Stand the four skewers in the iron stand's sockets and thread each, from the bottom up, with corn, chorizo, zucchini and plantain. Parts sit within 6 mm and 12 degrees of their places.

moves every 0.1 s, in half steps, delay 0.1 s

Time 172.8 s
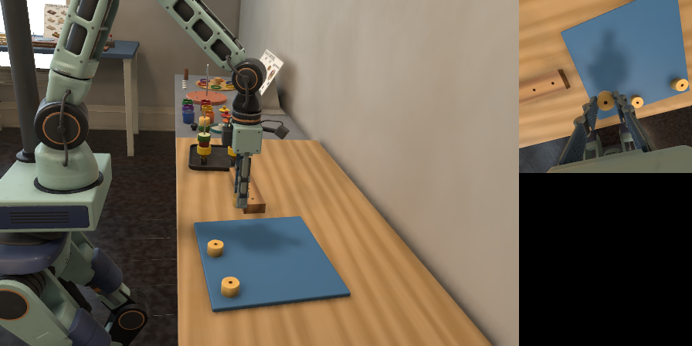C524 R503614469500600499516499401034e432493477

R491472605
R490472602
R491472605
R491472605
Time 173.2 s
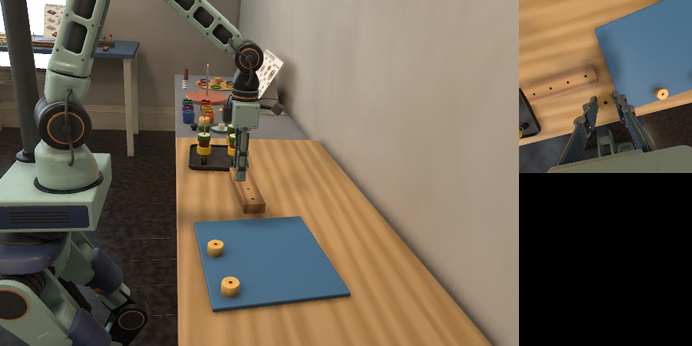C524 R502608489500600499516499401034e427492481

R490472602
R490472602
R491472605
R490474602
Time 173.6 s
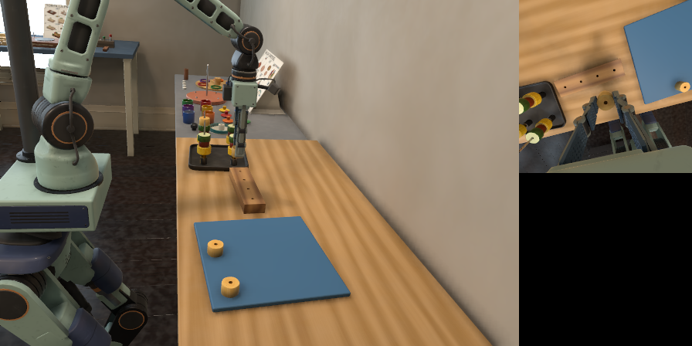C524 R499601515500600499516499401034e426492485

R490474604e504510538
R491474605
R491476605
R490478602
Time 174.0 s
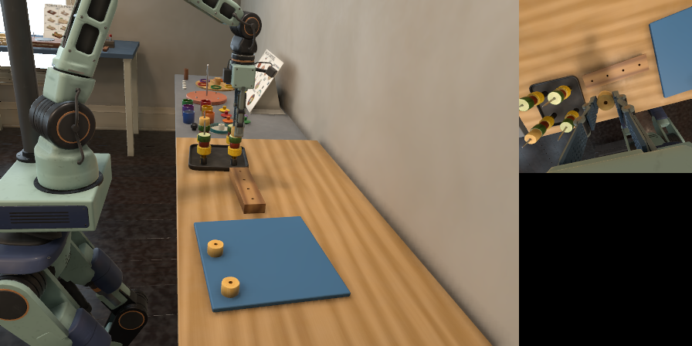C524 R497595538500600499517499401034e427495493

R491480607
R491488607
R491494605
R491498607
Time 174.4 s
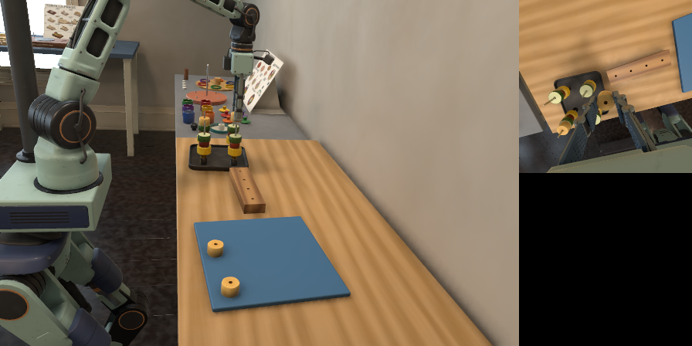C524 R495592561499600499517499401034e431499504

R491502607
R491502607
R491502607
R493508592
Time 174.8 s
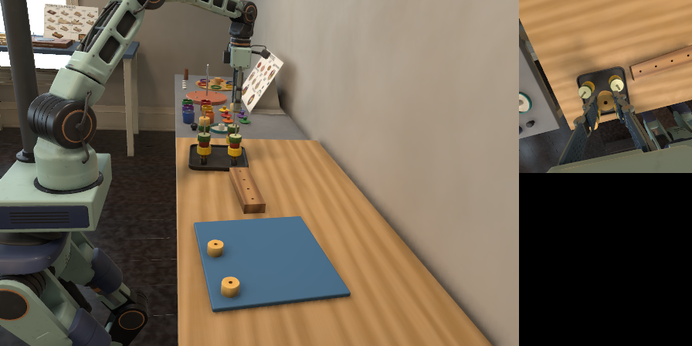C524 R494592582500600499517499401034e436509518

R495518571
R495518542
R498510517
hold
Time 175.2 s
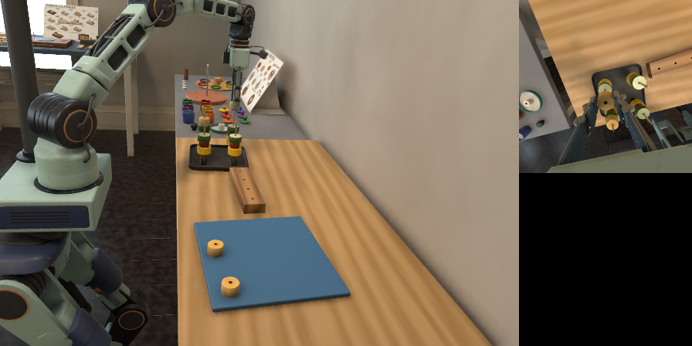C524 R492595598500600499517499401034e439520528

hold
R500500500
R500508500
R500522500
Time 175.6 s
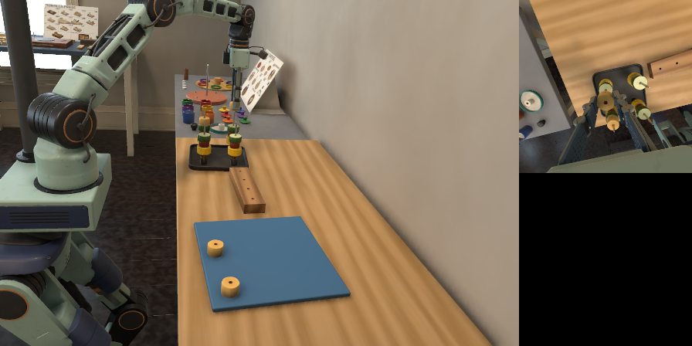C524 R492595598500600499517499401034e439520528

R500540500
R500556500
R500556500
R500546500
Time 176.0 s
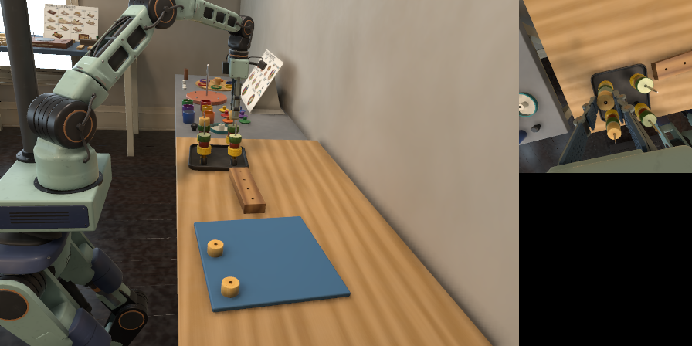C524 R492605598500600499517499401034e440521529

R500530500
hold
hold
R500502500500500500516
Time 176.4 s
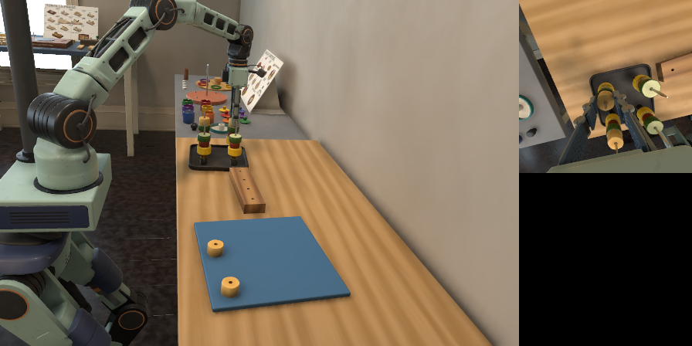C524 R492610598500600499517499401034e440522530

hold
hold
hold
R501494498
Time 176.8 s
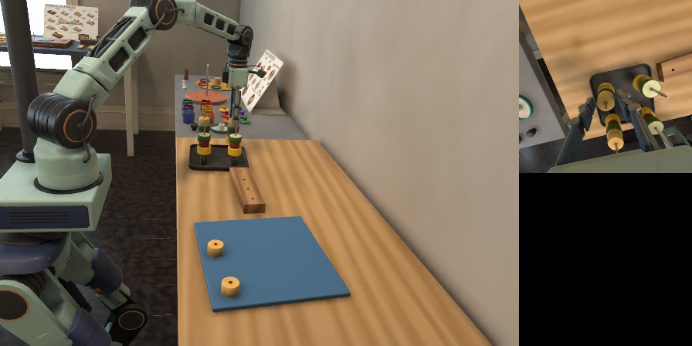C524 R492610598500600499517499401050e440522530

R499470497
R499442493
R501424471e486470478
R502422445e479454461
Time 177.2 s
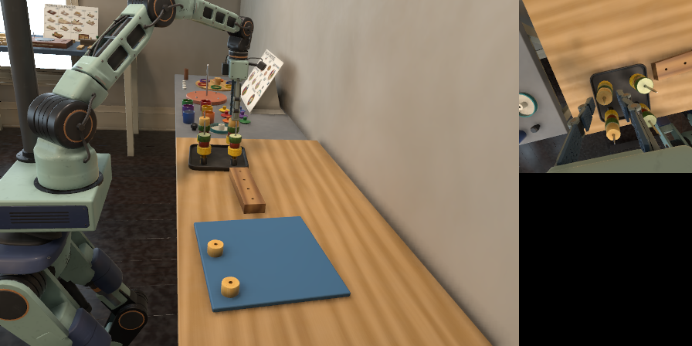C524 R492602596500600500517500401050e439520528

R500446418
R501474398
R500492391
R500498389
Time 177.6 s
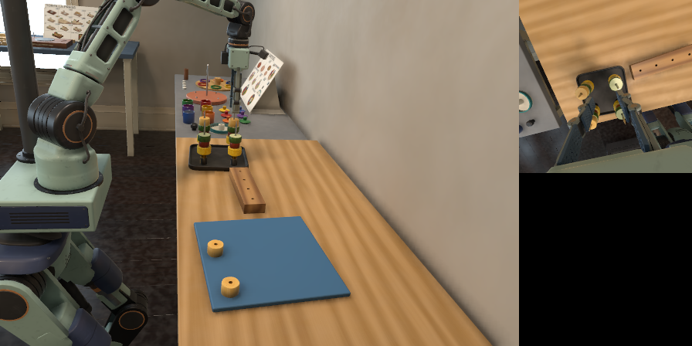C524 R493592581500600500517500401050e434508516

R501502392
R500504389
R499510393
R501518394
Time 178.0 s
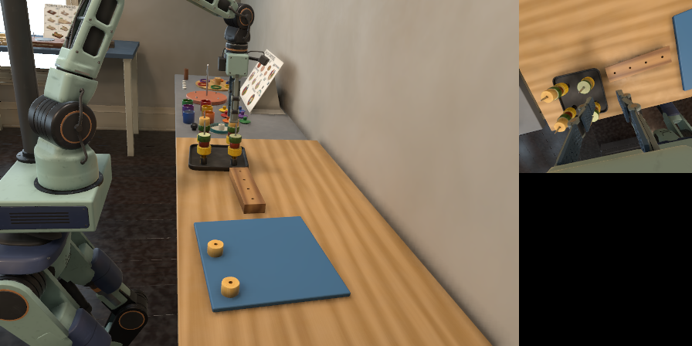C524 R492593553500600500517500401050e428498501

R502524394
R501526394
R499528393
R500528395
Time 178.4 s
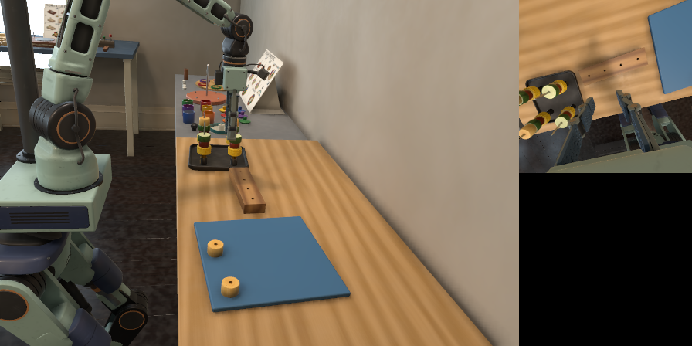C524 R492598530500600500517500401050e423493490

R501528396
R501528396
R501530394
R500530395
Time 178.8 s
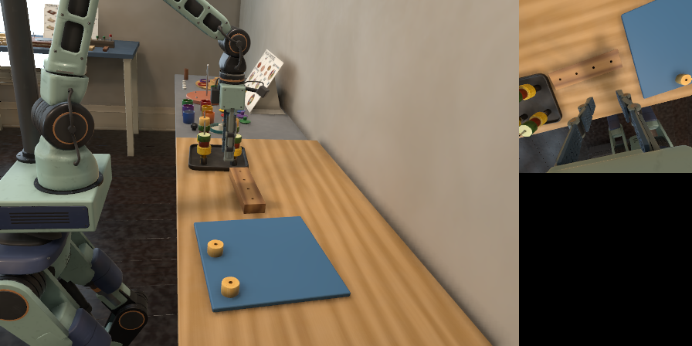C524 R492604507500600500517500401050e420491482

R501530398
R501530396
R500530395
R501532394
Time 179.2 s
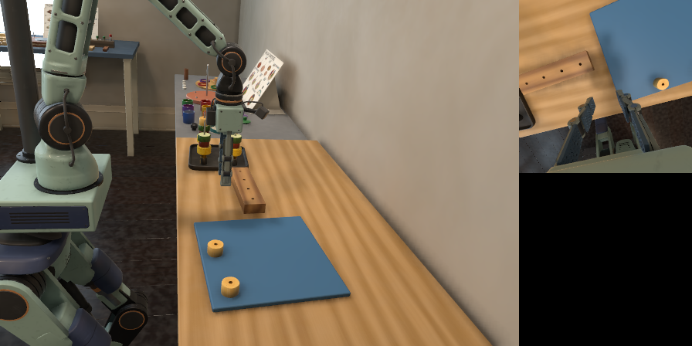C524 R492611484500600501517501401050e420490477

R501532394
R500532395497500501500
R499532397
R501534398e545512495
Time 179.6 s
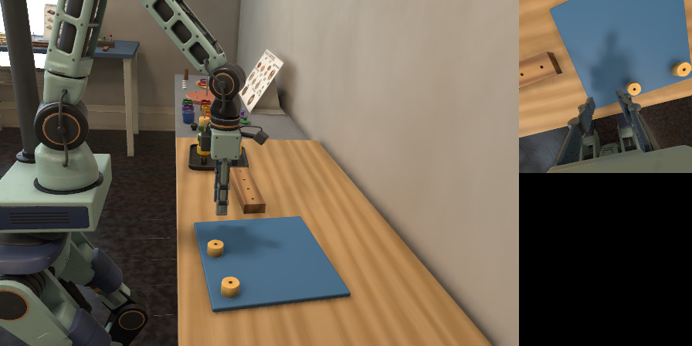C524 R492618461499600500517501401050e425491475

R501530416
R502526441
R500516469
R500504491
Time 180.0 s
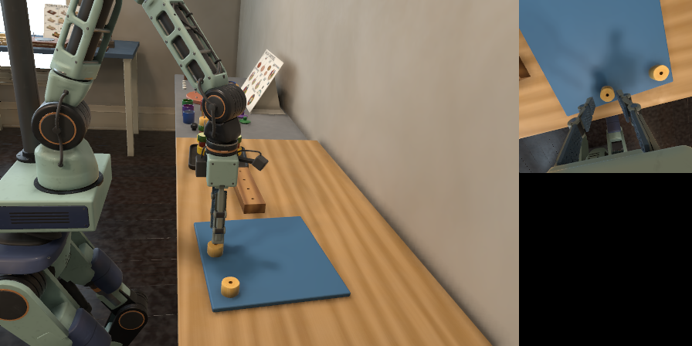C524 R492625444499600500517501401050e435494473

hold
hold
R502522501
R502542501
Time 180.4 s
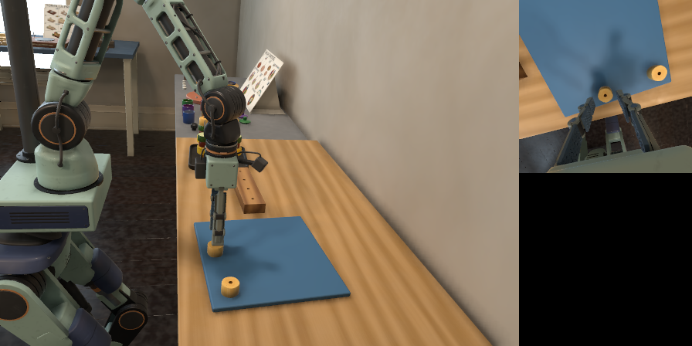C524 R492625444499600500517500401050e435494472

R500546500
R500534500
R497518501
hold
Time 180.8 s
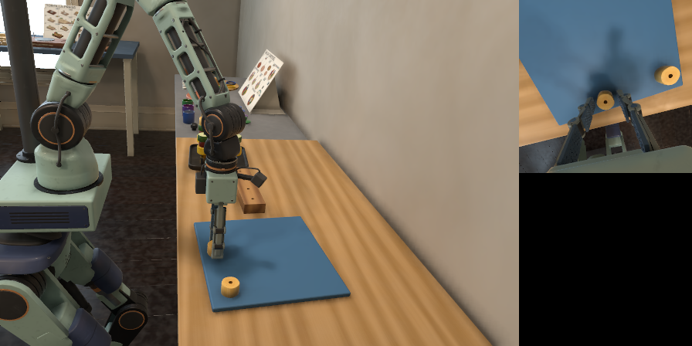C524 R492634444499600500517500401050e442497473

R500500500
hold
hold
hold
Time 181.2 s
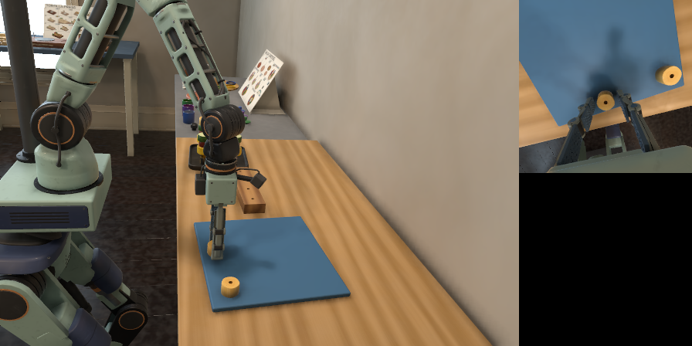C524 R492634444499600500517500401050e442497472

R500500500500500500479
hold
hold
hold
hold
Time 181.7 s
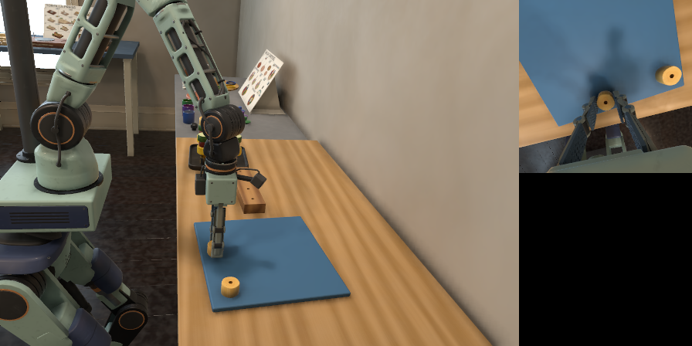C524 R492634444499600500517500401035e442497473

hold
R500484500
R500458500500500500490
R497436516
R492428545
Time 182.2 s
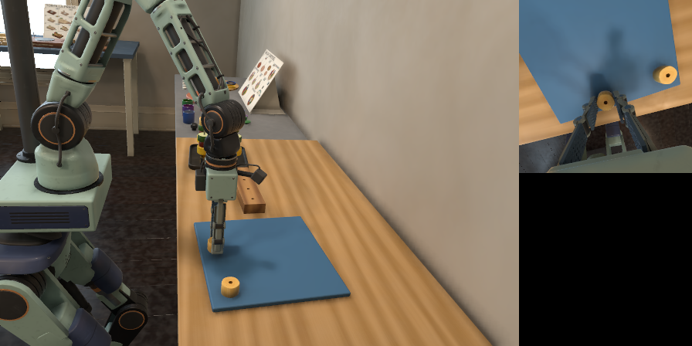C524 R492630444499600500517500401035e439496473

R487436572
R483454590
R482466600
R482472602
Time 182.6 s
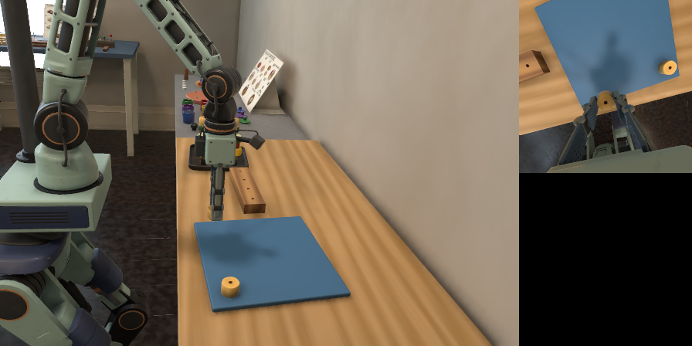C524 R490617455500600499517499401034e423491473

R482472602
R482472600
R482472602
R482472602
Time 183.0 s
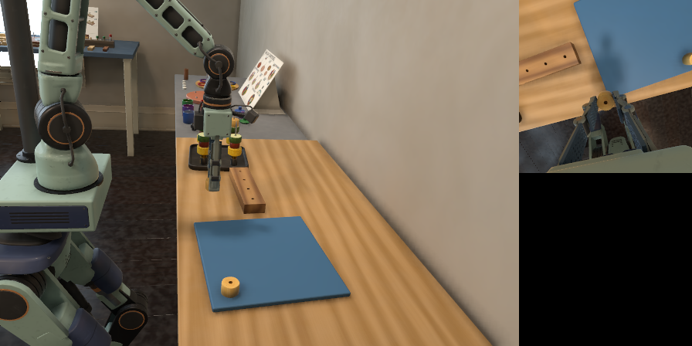C524 R486611478500600499517499401034e414489473

R481472604
R482472602
R482472600
R482472602
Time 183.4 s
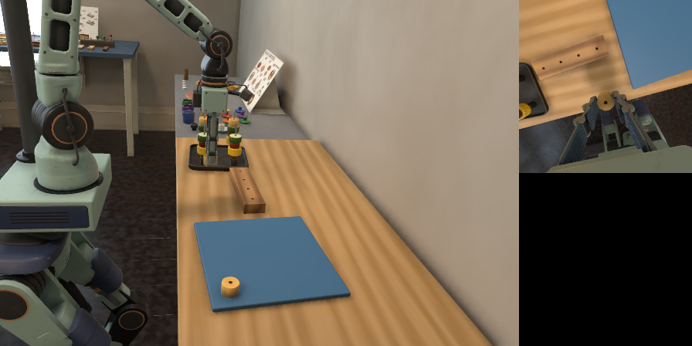C524 R482604503500600498517498401034e412489475

R482474602
R484474601
R482474600
R482476600
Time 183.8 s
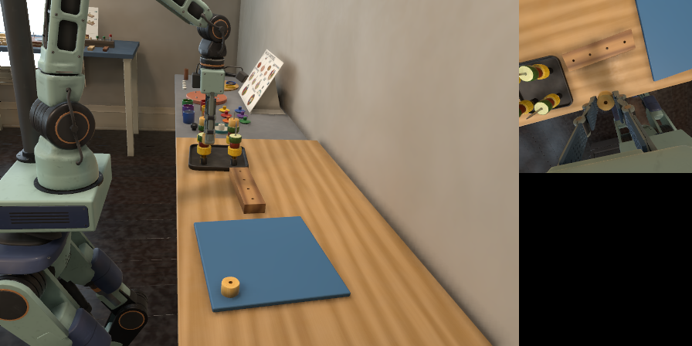C524 R478598522500600498517498401034e414489480

R482478602
R482480605
R482486602
R482494602e514518558
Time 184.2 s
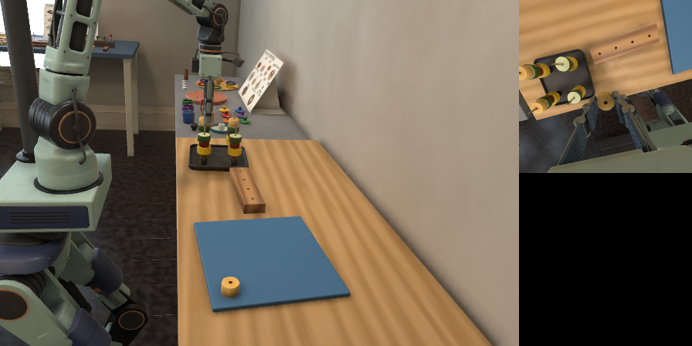C524 R474593548499600498517498401034e418491488

R484506592
R487518569
R493518541
R498508517
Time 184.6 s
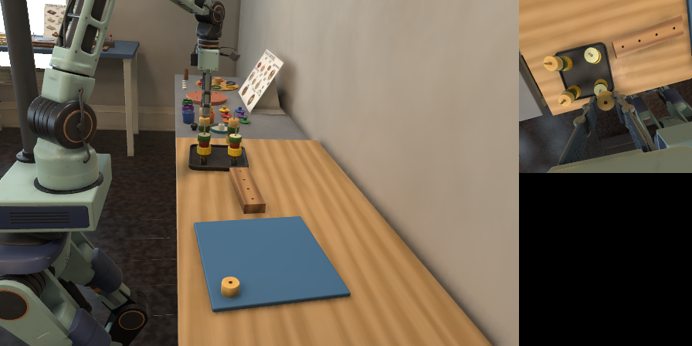C524 R471593566499600498517498401034e422496501

hold
hold
hold
hold
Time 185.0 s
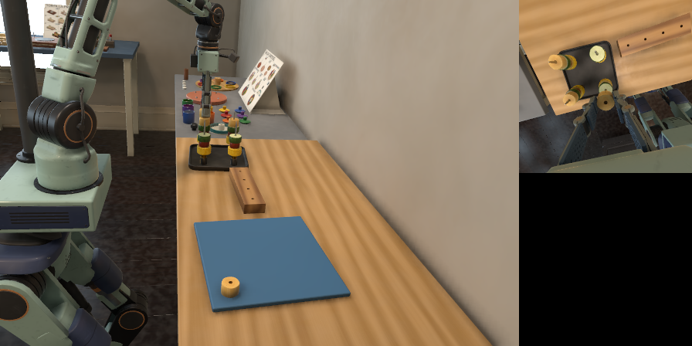C524 R470595569500600499517499401034e422496502

R500516500
R500534500
R500550500
R501558498
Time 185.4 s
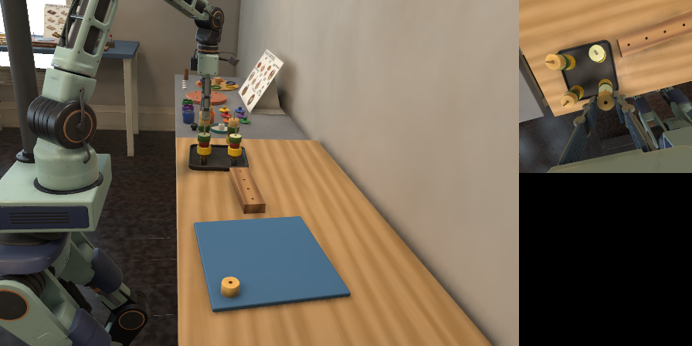C524 R470598569499600499517499401034e423497503

R501552498
R500540500
R500520500
hold
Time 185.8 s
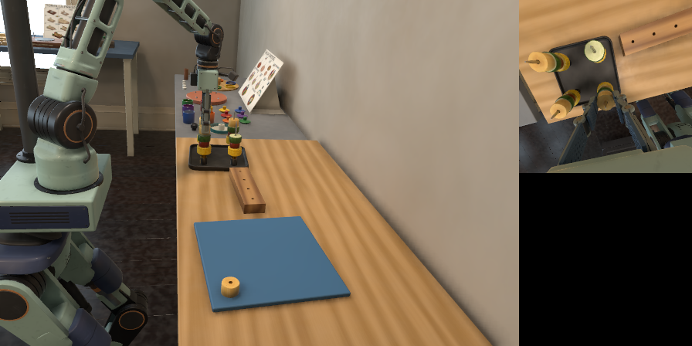C524 R470609569499600499517499401034e425499506

hold
R500502500500500500515
hold
hold
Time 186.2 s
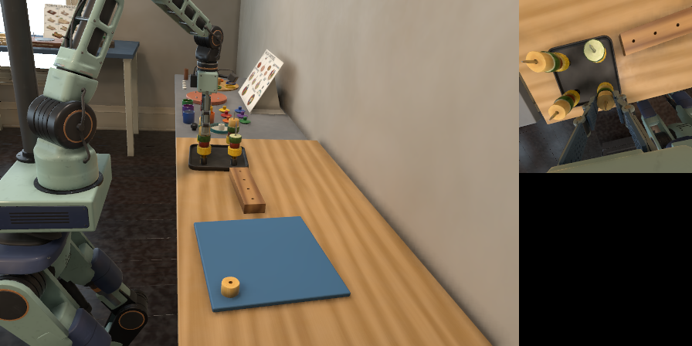C524 R470610569499600499517499401034e425499506

hold
hold
hold
R501484498
R500454496
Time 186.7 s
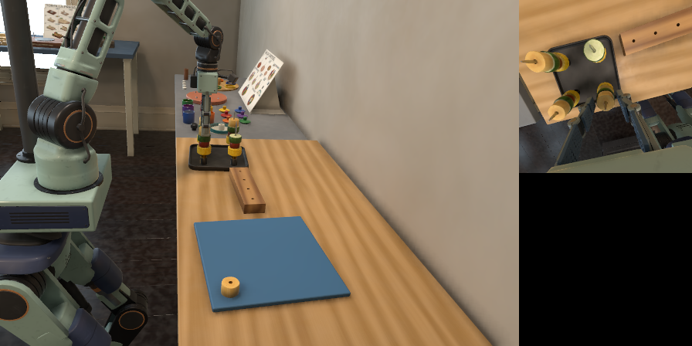C524 R470610569499600499517499401049e425499506

R502430481
R508420455
R517436428
R521466406
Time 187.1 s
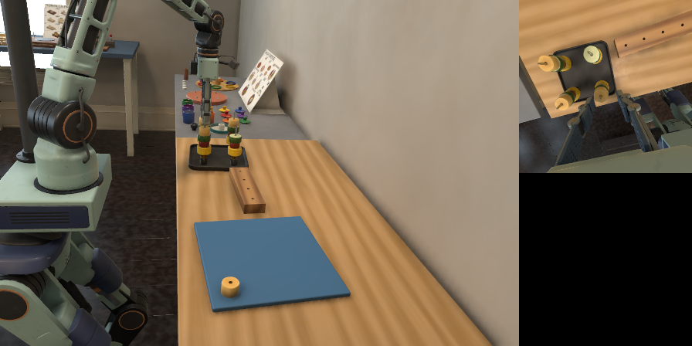C524 R471597565500600499517499401049e422495499

R523496393
R522512391
R522518391
R524522391
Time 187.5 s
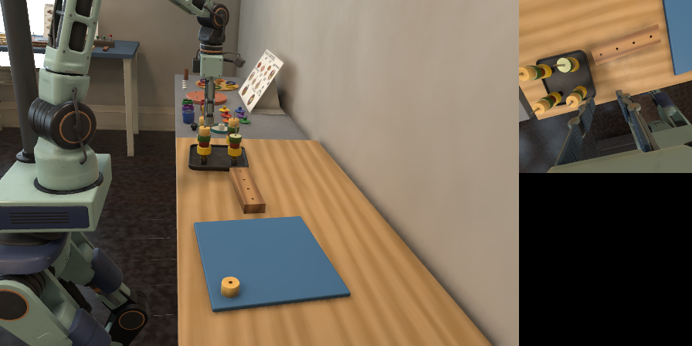C524 R476594542499600500517500401049e417491486

R524522391
R523522393
R523524393
R524524391
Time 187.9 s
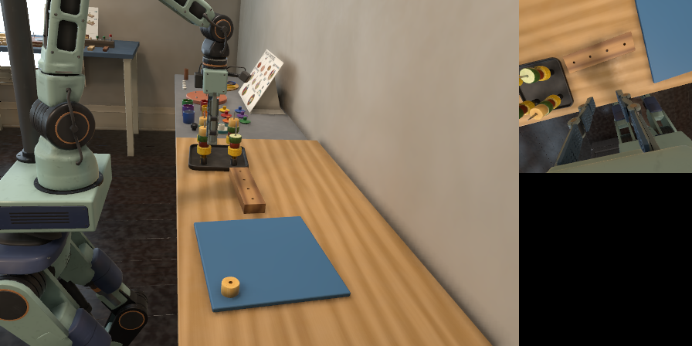C524 R480598521499600500517500401049e413489478

R523524393
R523524393
R521524392
R524526391
